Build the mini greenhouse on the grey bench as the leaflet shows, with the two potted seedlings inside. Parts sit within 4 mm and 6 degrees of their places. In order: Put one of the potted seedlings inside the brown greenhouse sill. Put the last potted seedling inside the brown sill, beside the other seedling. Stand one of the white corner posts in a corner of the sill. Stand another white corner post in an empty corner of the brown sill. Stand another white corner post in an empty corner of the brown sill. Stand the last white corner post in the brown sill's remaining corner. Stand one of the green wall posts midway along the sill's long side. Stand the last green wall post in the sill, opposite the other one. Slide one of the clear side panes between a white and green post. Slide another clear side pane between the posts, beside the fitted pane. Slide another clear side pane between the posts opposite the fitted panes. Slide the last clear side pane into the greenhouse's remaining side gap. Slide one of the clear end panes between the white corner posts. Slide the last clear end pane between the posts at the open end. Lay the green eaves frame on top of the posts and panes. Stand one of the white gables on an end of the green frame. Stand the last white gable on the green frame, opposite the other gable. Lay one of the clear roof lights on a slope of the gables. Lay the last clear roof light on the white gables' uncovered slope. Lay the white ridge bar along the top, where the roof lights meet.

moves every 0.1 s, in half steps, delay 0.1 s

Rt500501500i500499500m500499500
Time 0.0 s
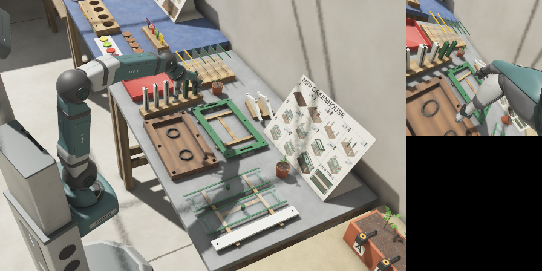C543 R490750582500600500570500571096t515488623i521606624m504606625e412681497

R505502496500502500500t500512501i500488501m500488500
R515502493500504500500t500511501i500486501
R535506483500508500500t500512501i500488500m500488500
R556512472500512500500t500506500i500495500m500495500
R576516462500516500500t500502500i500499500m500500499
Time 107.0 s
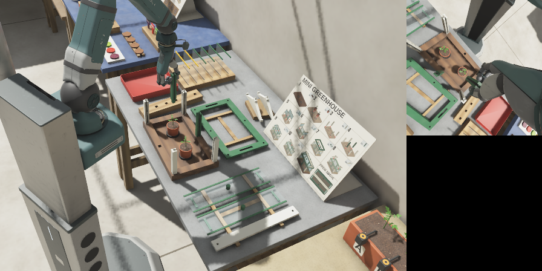C543 R480737588552579532432561459006t516549619i523568593m504573597e435617534

R469544413498506501500
R471552419498506501500
R473562427498506501500
R476572436
R480572448498504501500
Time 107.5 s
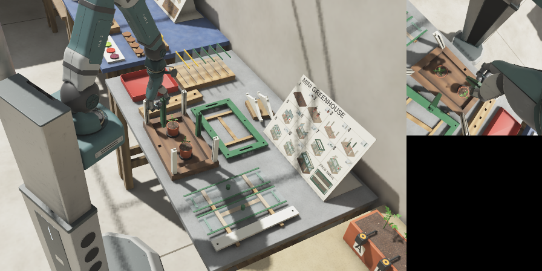C543 R472751566553579530430561462006t516549619i523568593m504573597e435615530

R485566459500504500500
R490550474500504500500
R494532487
R499516496
hold
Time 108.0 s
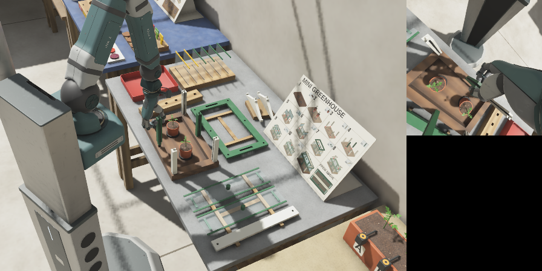C543 R469765558554579528429561464006t516549619i523568593m504573597e443621538

hold
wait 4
R498500501500502500500
R497500499502506499500
R497502499503508497500
R497504499505508496500
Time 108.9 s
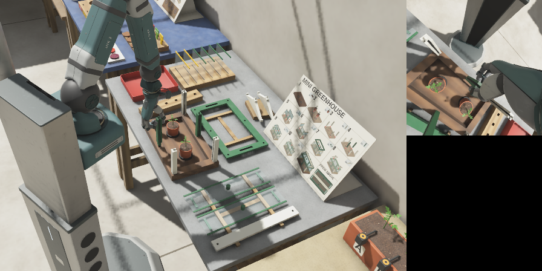C543 R469765558555579527429561465006t516549619i523568593m504573597e444621538

R498508501503506497500
R500510500502504499500
R500510500
R500510500
R500510500
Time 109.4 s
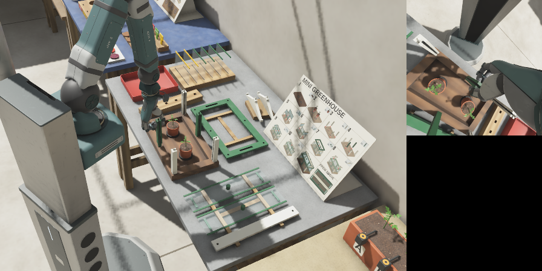C543 R469767558557577526428563470006t516549619i523568593m504573597e445623540

R502512499
R502512499
R500510500
R499510498
R499510498
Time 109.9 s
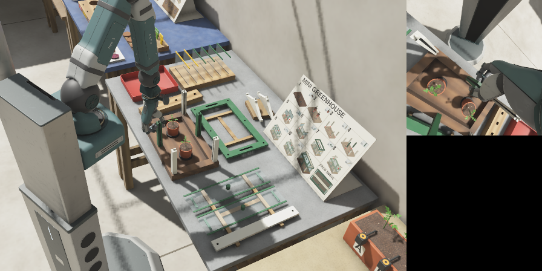C543 R469771558557577527428563470006t516549619i523568593m504573597e447625542

R502506499
R502502499
hold
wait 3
Rt501486505i500499500m500499500
Rt500486505
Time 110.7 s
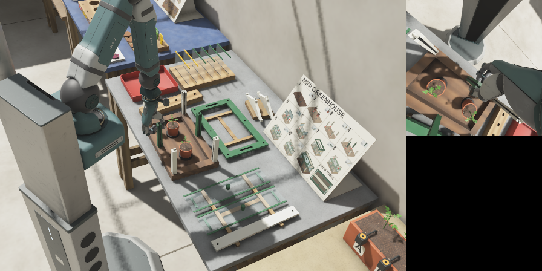C543 R469772558557577527428563470006t516549619i523568593m504573597e448626543

Rt499486505
Rt501496502i500501500m500501500
Rt501503499
Rt501504499
Rt501504499
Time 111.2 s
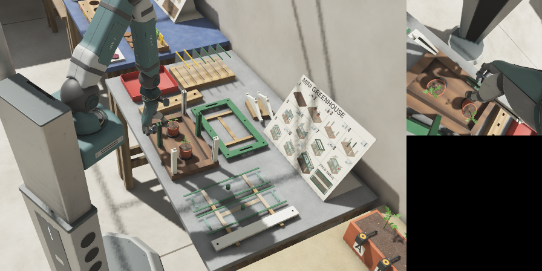C543 R469772558557577527428563470019t517537624i523568593m504573597e448626543

Rt502503499
Rt503501500
Rt503500500
hold
Rt502500500
Rt503498501
R497498499
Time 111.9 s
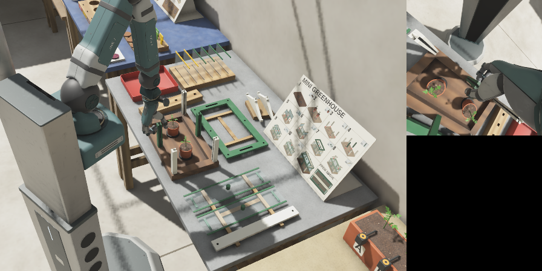C543 R469772558557577527428563470015t521540623i523568593m504573597e448626543

R497496499
R497486499
R497472499
R500456500500502500500
R503446501500506500500
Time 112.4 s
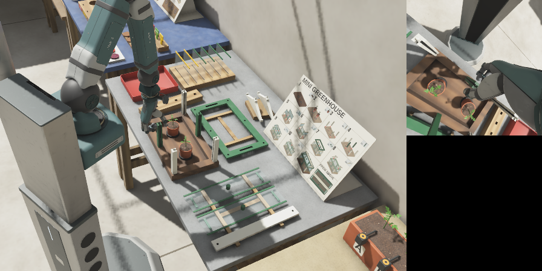C543 R468768557557577526428563470017t523538624i523568593m504573597e445624541

R509446501500518500500
R515452502501532502500
R523466506501546502500
R528480508501556502500
R530488508501560502500
